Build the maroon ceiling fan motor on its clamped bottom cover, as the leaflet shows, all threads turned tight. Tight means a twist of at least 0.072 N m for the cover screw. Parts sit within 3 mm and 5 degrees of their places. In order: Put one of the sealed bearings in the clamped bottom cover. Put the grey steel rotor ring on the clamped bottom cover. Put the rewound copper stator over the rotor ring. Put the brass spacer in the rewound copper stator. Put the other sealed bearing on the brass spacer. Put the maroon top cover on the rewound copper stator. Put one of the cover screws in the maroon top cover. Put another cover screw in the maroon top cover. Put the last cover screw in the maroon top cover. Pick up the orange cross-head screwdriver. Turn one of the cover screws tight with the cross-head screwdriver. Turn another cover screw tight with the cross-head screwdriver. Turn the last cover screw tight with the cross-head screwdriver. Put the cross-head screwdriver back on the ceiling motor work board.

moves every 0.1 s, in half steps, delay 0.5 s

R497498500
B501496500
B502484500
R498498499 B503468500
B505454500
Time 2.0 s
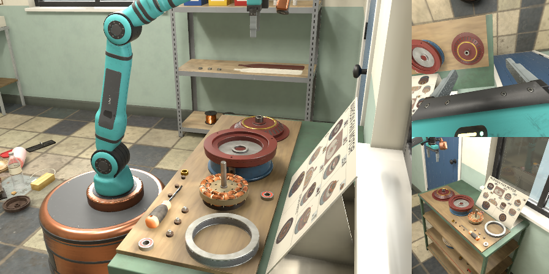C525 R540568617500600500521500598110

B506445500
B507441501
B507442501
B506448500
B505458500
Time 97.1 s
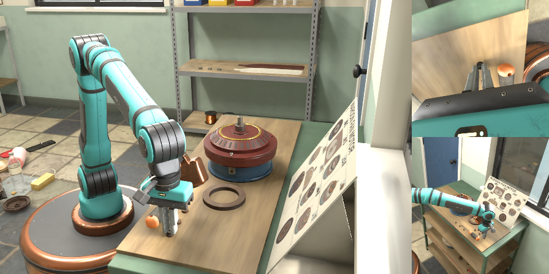C525 R473650447500600501405500532009

R500478503
R500470503
R506462511500504500500
R517454526500510500500
R537446548500518500500
R556440570500524500500
R568434583500528500500
R571432589500530500500
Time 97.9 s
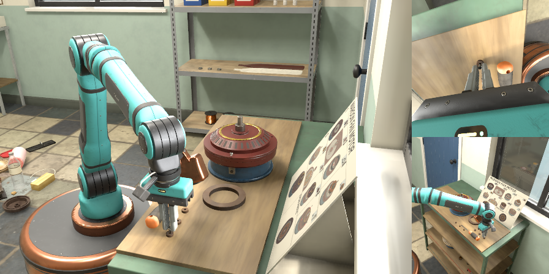C525 R473647447500600501405500532009

R571434589500530500500
R572436591500530500500
R572436591498530499500
R573438593500530500500
R574438591501530498500
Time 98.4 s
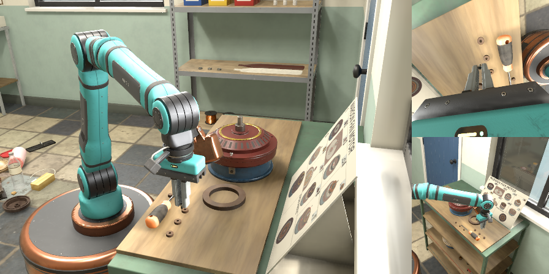C525 R482636457500600501410500544009

R574440591501530498500
R574440591500530497500
R573440593500530500500
R575442594500530500500
R576448595500530500500
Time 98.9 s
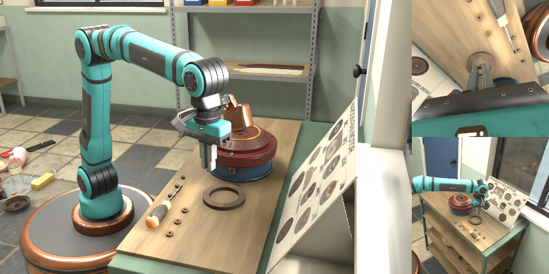C525 R498622477500600500423500564009

R578464597501530498500
R579482598501532498500
R579510598501532498500
R576534595500530500500
R570556590500530500500
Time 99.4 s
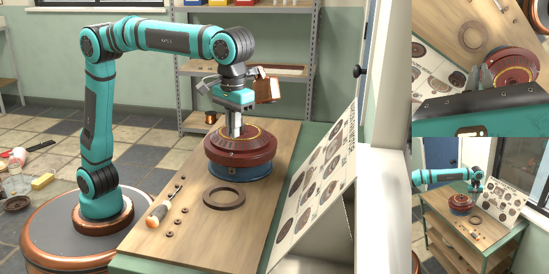C525 R515610497499600500440500580009

R567568582500530500500
R558568574501528498500
R550562562500522497500
R531548543500514497500
R514536523
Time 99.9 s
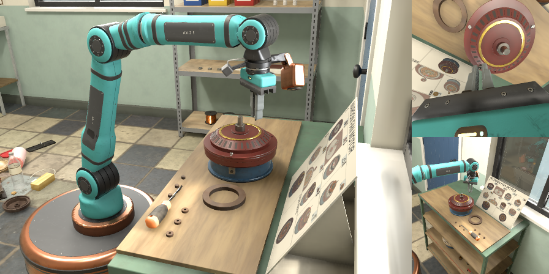C525 R532608517500600500460500592009

R505520510
hold
R499500502500500500500
hold
hold
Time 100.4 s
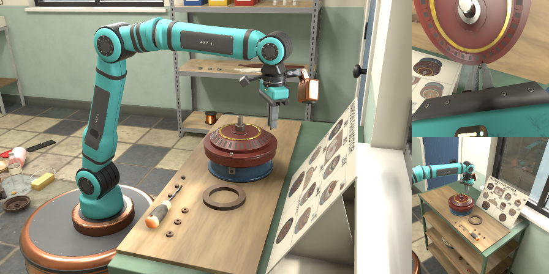C525 R545622532500600500479500598009

R497502500
R497508500
R497512500
R497512500
R499510502
R499506502
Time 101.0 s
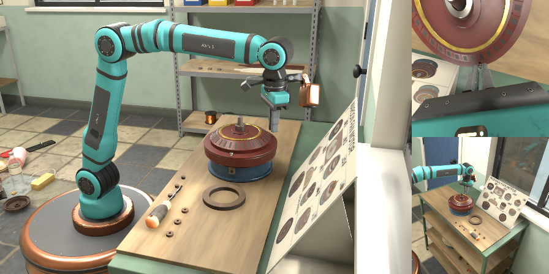C525 R546625533500600500480500598009

R497502503
hold
hold
R499498502
hold
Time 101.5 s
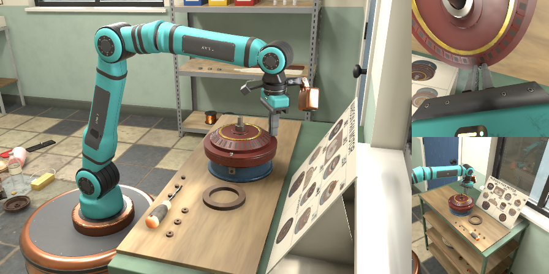C525 R545628533500600500479500598009

hold
R499500502
hold
R499502502
hold
R497500503
hold
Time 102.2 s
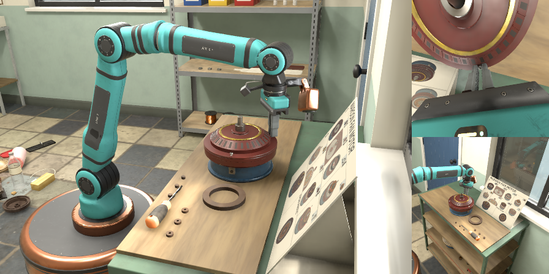C525 R545629533500600500479500598009

hold
hold
R499496502500500500507
R499494502
hold
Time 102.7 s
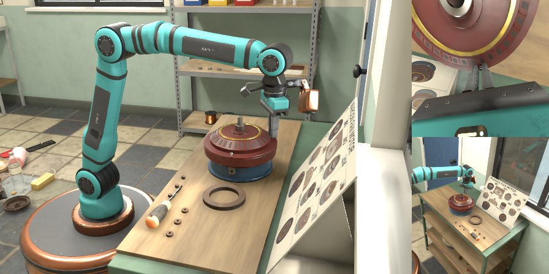C525 R545630533500600500479500598009

R499494502
hold
hold
hold
hold
hold
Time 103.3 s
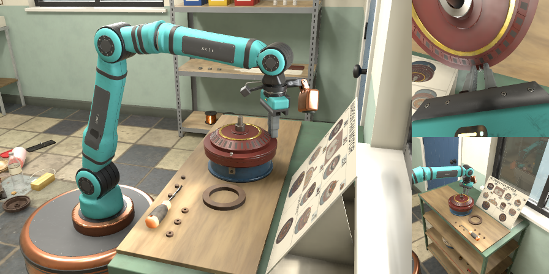C525 R545629533500600500479500598016

R500498503499500504500
R502498501498500511500
R503498503496500520500
R504498501493500526500
R503498503492500530500
R505500504492500533500
R503500503492500533500
R502500501494500532500
R502498501493500526500
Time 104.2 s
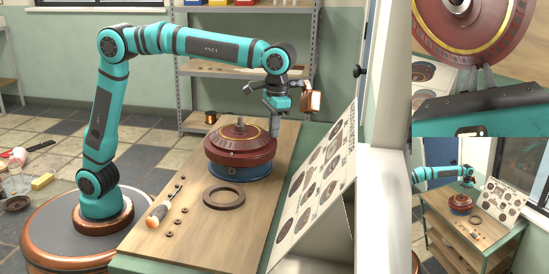C525 R546629533494600499480500598016

R500498503496500520500
R499498504498500514500
R499498502499502510500
R499498502
hold
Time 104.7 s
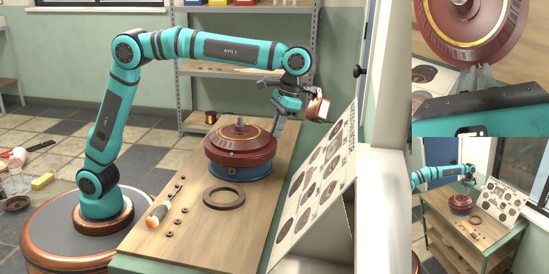C525 R547630533471596494480500598016

hold
hold
hold
R499498502500498500497
R499498502499498502496
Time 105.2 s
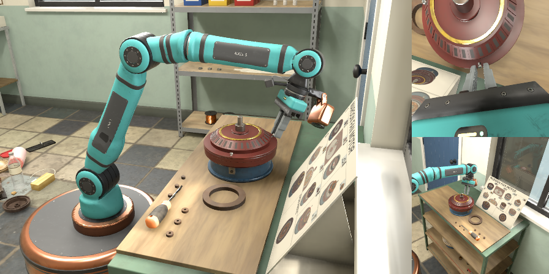C525 R547630533461592492480500598016

hold
R499498502500500500497
hold
hold
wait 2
R497498500500500497500
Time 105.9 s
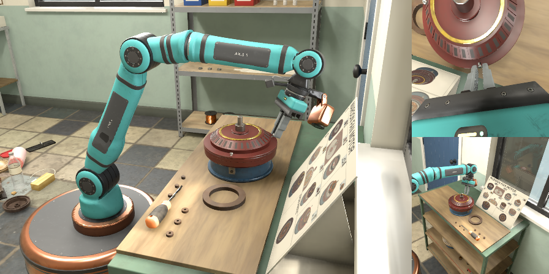C525 R547630533460591492479500598012

R497496500499500492500
R496496502502500486500
R496496502503500481500
R496496502505500476500
R496496502505500473500
R497494503506500468500
R497494503506500468500
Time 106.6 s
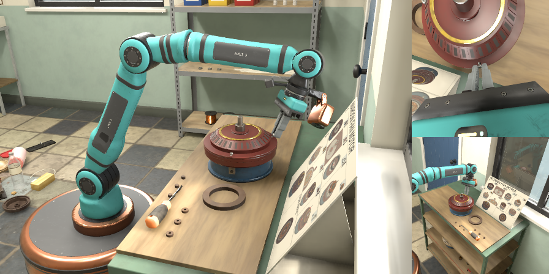C525 R547630533462592492480500598009

R499494502506500468500
R497496500506500468500
R497496500506500471500
R496496502505500473500
R496496502504500477500
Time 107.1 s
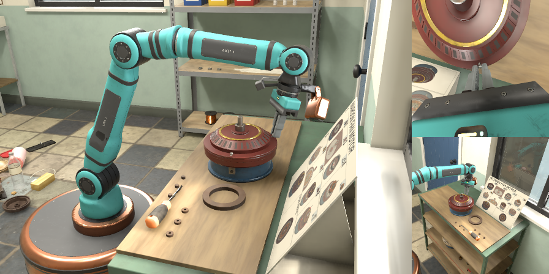C525 R547630533478598496480500598009

R497496503504500480500
R497496503503500484500
R500498500502500489497
R497496500502500491500
hold
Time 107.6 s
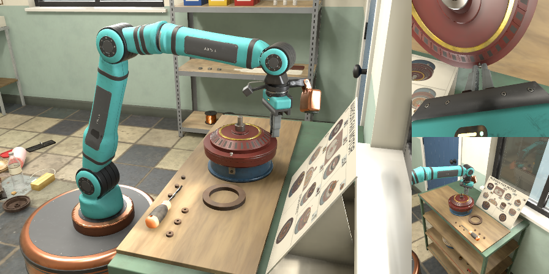C525 R547629533501600500480500598009

R499498502500500497500
hold
hold
hold
hold
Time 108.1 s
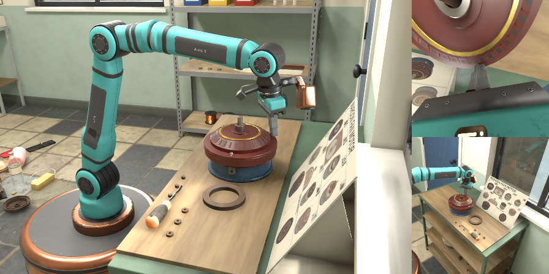C525 R546629533512599503480500598000

hold
R502486501498506499500
R507476501497514497507
R524476503494526495500
R540490503492536493500
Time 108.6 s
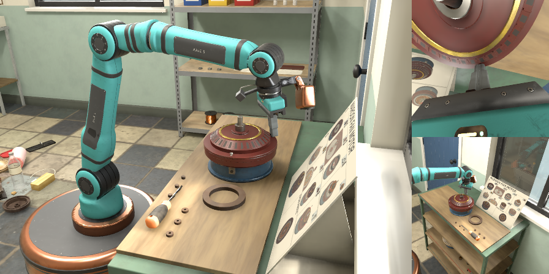C525 R546629533513599503480500598000

R551508502492542491500
R551520502494544489505
R547528501492544488500
R544532501493544486500
R543536503493544486500
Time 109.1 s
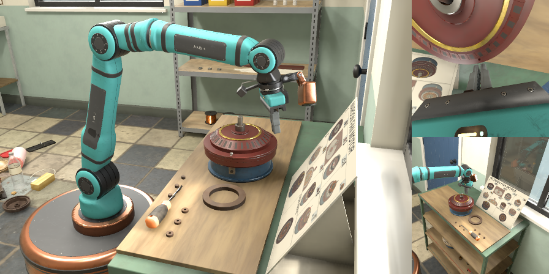C525 R549626533515599500490502599004

R541538501495544485504
R541538501495544485500
R543536500496542483500
R544534501494542482500
R544532501496542480504
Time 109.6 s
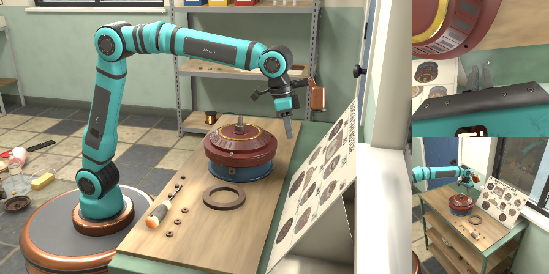C525 R560632533521597488523506597008

R541528501497538482500
R536526502498532485500
R524524500498522490500
R513524501
R504514501500504497500
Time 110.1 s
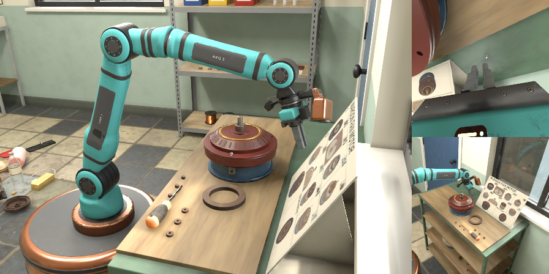C525 R570641533527594477555505584016

R500506503
hold
hold
R496510502
R495522503
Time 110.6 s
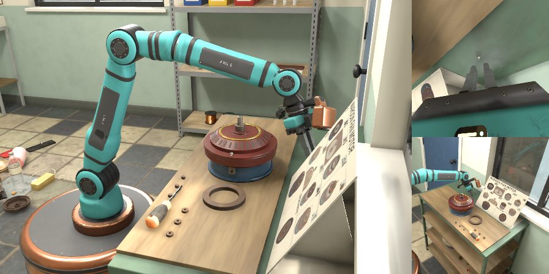C525 R576647533530591470570501572016

R495528503
R496524502
R497518500
R497514500
R499510502
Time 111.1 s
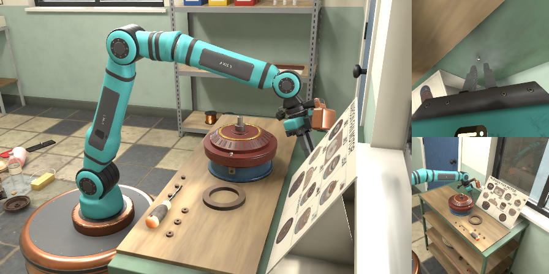C525 R576648533530591471570500572016

hold
hold
hold
R499498502500500500497
hold
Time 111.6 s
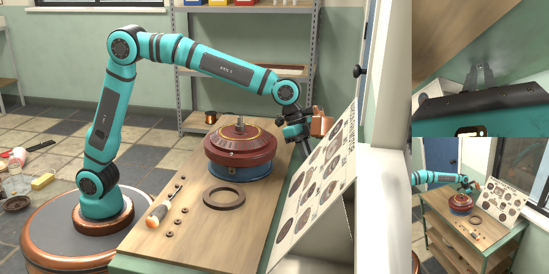C525 R575654533530591471570500572016

R499498502500500500497
hold
R499498502500500500497
hold
hold
hold
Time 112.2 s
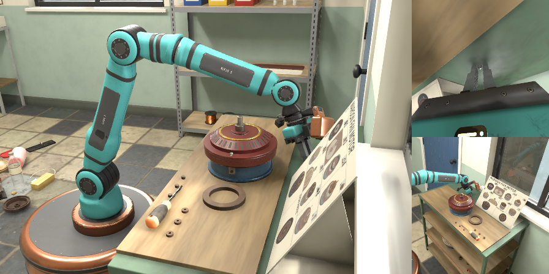C525 R575654533530591471570500572010

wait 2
R497492500
R497484500
R497468500
R499450502500498503500
R499426502502496504500
R497404503503492508500
R493390502505492510500
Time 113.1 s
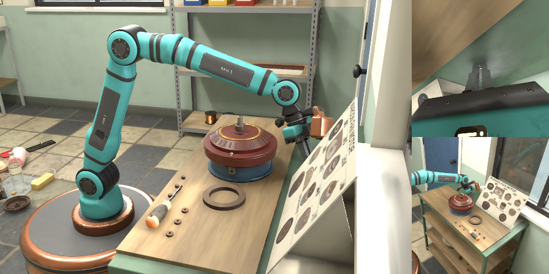C525 R575654533530591471570500572008

R486384498505490510500
R469392487505492510500
R449404477505490510500
R425428464506492511500
R409452455506490511500
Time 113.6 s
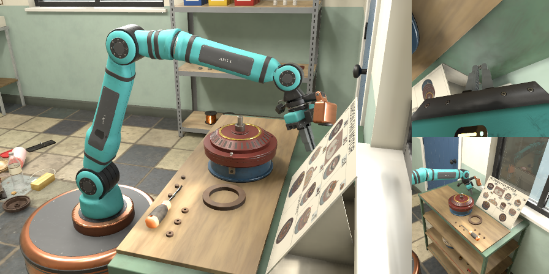C525 R575640533528592473567501574008

R399474449506490511500
R396486446505490510500
R394490448505492510500
R393492447505492510500
R393492447505492510500
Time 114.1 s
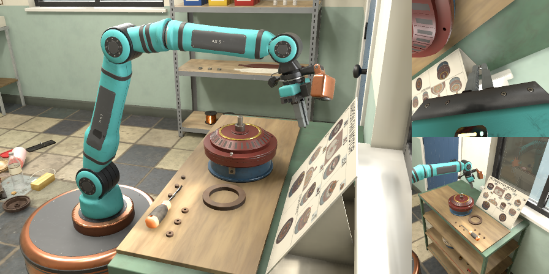C525 R566620529522595478562503578008

R394494448506490511500
R394494448506490511500
R394498448506490511500
R394506448505490510500
R394518451505490510500
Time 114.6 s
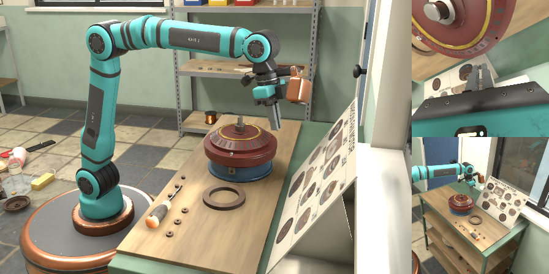C525 R543617517517597484556504583008

R400538453505490510500
R408552457506492511500
R416566459508492509500
R424576463508490509500
R431582467506490508500
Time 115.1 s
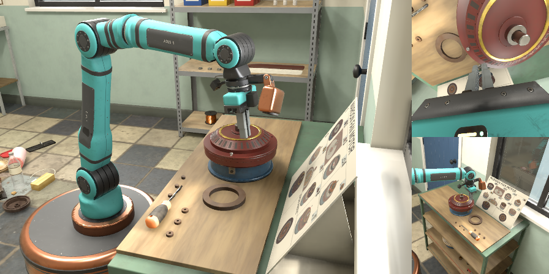C525 R520618505511599490549503587008

R436582470506490508500
R443574477505492507500
R453562481505494507500
R469544489
R484530494
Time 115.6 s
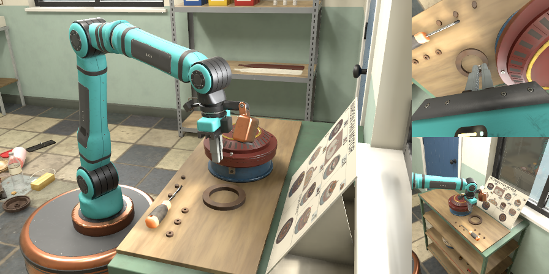C525 R501631495505600496542501591008

R494516500
hold
hold
hold
hold
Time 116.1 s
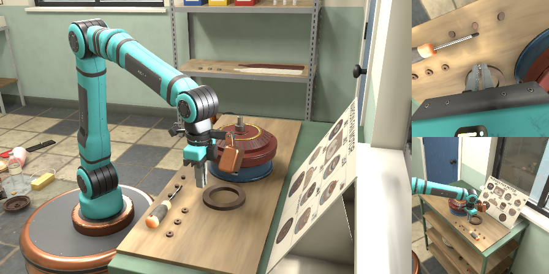C525 R491646490500600500538500593008

R500500503
R502504501
R504504501
R507502498
R508496499
R510494498
R499498502
